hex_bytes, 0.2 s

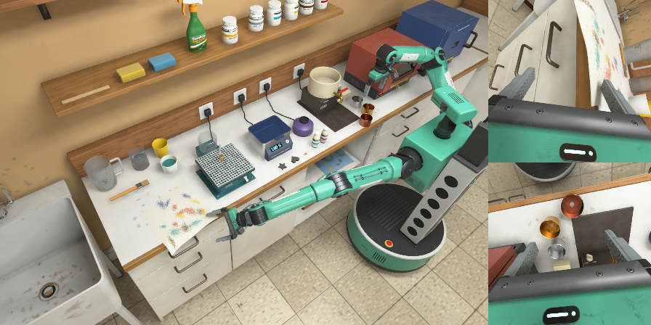R 668 1017 1378, 0 100 0, -82 0 -57, 110. L -133 1247 709, -91 40 -5, -34 -70 63, 110. Camera 2081, 0 75 66, 100 0 0

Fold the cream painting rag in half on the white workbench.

8048108018008007FF00085287177A79D7ED822000
